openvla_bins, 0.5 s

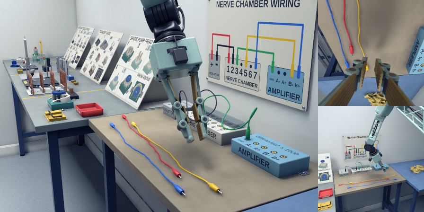R 91 65 909, 24 94 -25, 96 -19 21, 22. Camera 405, -1 -96 -27

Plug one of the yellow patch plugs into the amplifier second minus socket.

129 162 102 75 101 124 31
